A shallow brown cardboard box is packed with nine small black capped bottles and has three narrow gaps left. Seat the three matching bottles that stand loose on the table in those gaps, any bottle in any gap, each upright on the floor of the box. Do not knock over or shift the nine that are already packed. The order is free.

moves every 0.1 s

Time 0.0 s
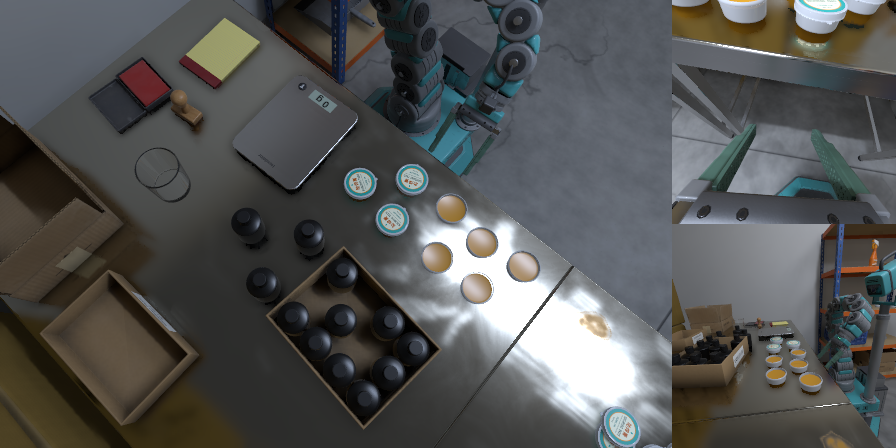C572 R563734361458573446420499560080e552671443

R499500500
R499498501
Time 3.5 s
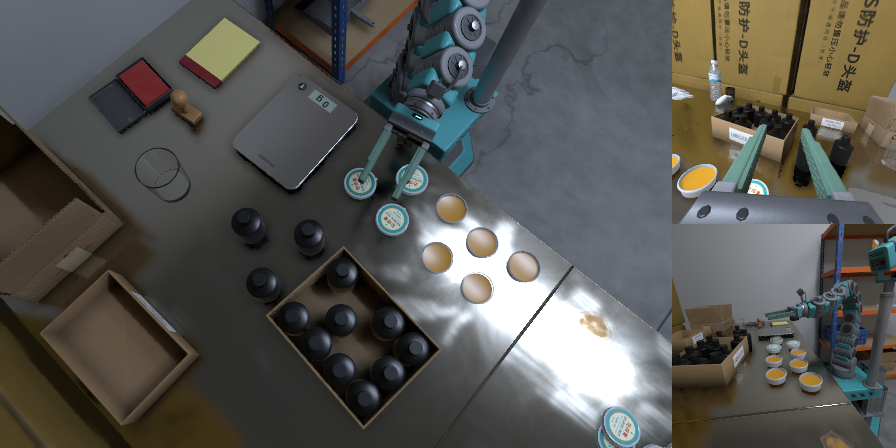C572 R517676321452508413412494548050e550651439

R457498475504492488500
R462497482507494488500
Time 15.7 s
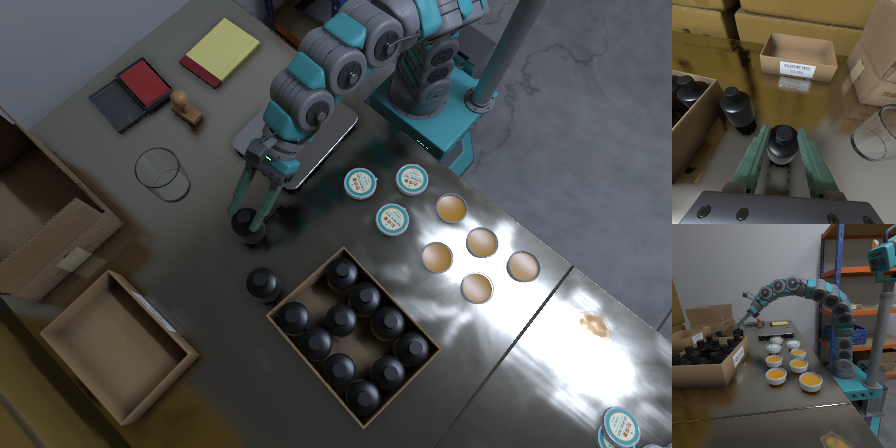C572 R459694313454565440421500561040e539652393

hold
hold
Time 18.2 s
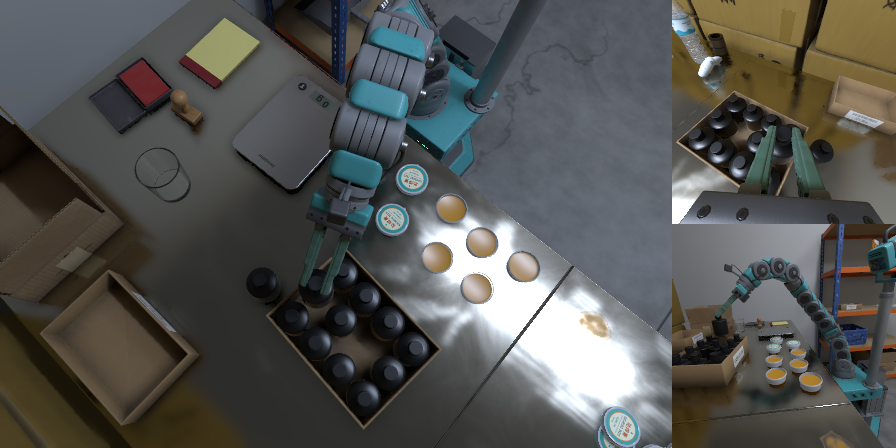C572 R492671280471565430408500538022e525655380

hold
hold
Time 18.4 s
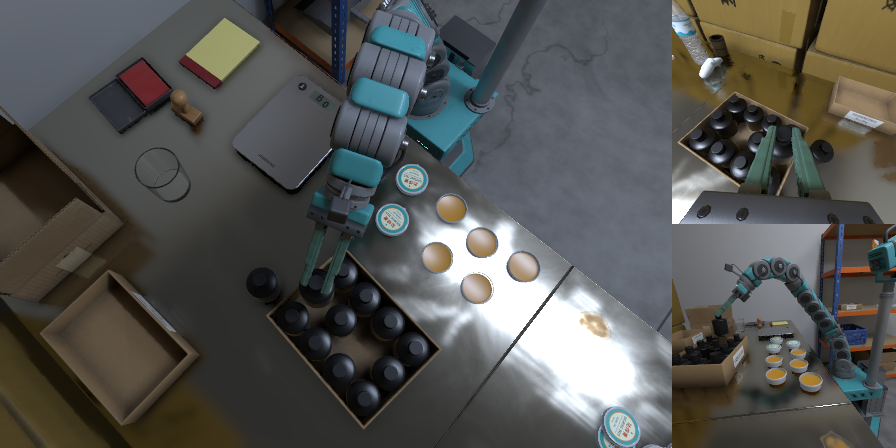C572 R492670280471565430408500538022e526655380

hold
hold
R501502501
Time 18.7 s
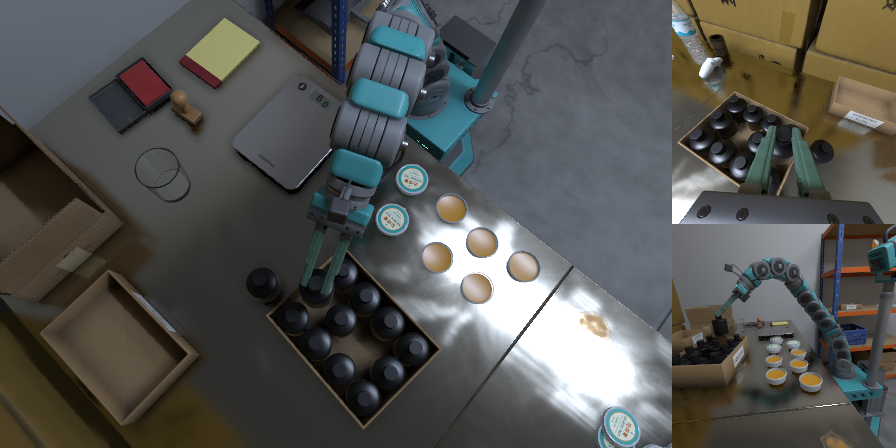C572 R492670280471565430408500538022e526655380

R501506501
R500510502
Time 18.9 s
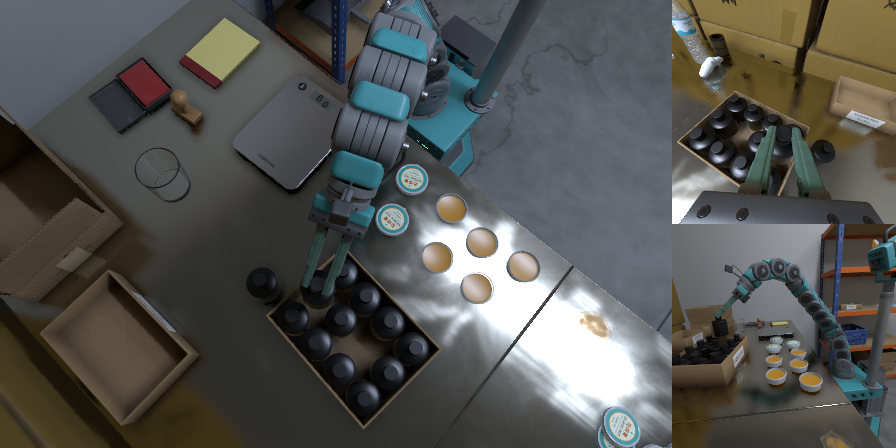C572 R493671279471565430408500538022e527655380

R499512502
R500512501
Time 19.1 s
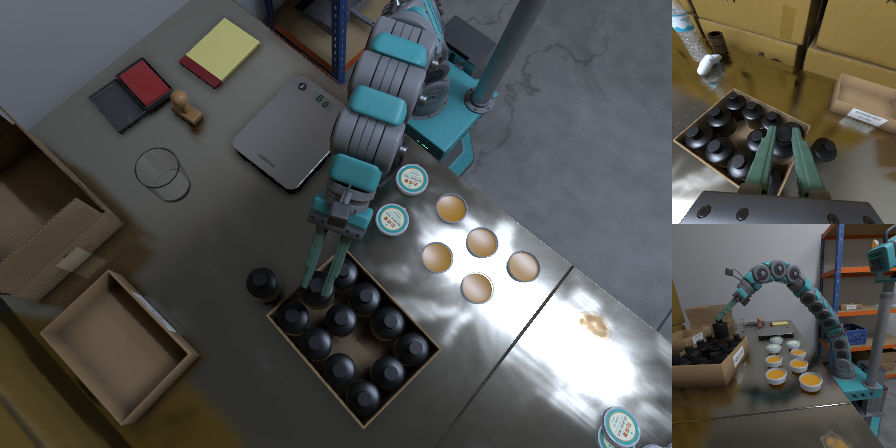C572 R493675280471565430408500538022e531655381

R500515502
R500513502
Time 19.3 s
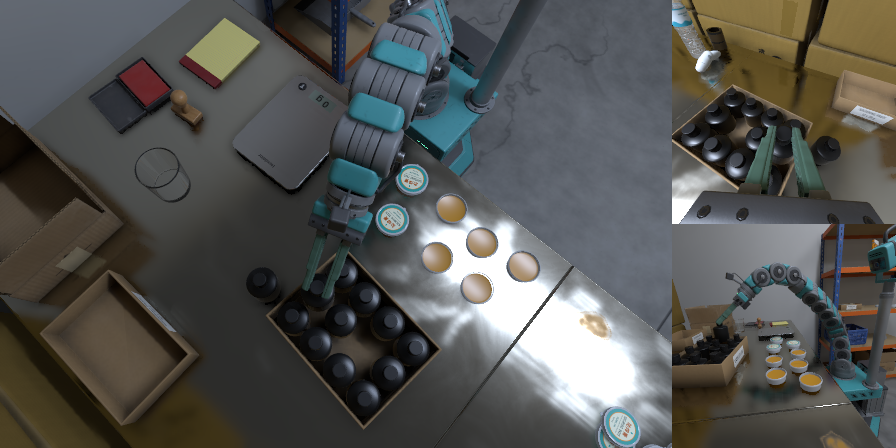C572 R492678279471565430408500538022e535655381

R500515502
R500518501
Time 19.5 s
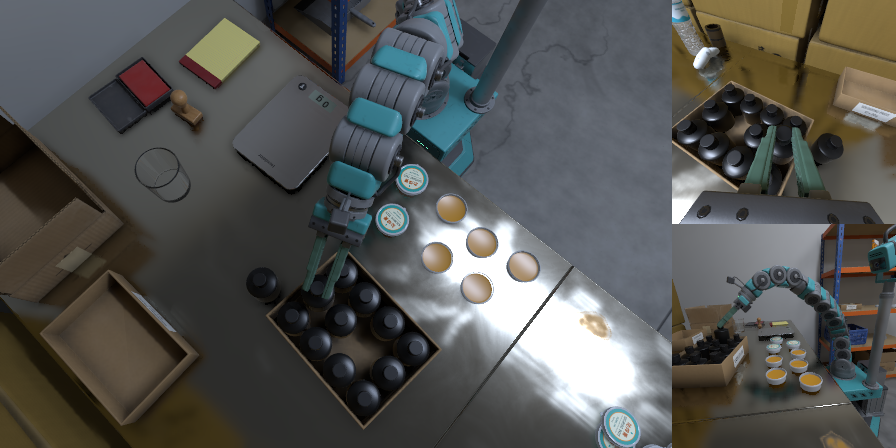C572 R492682280471565430408500538022e538655381

R501518501
R500518503
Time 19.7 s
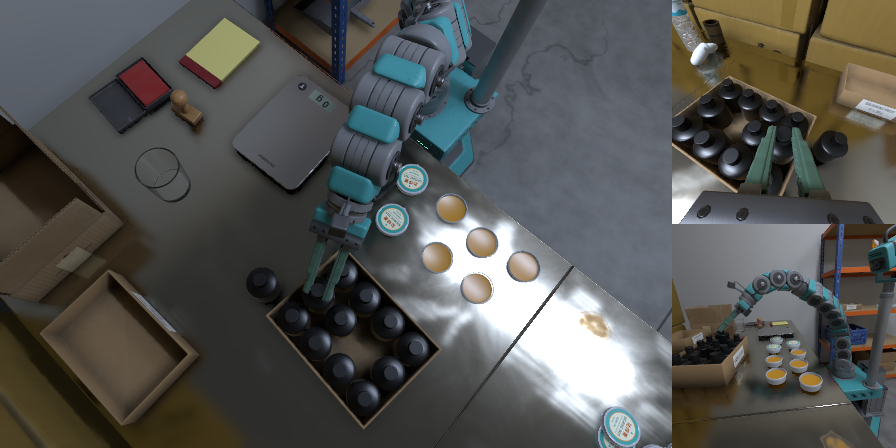C572 R492685279471565430408500538022e542656380

R500515502
R499512502
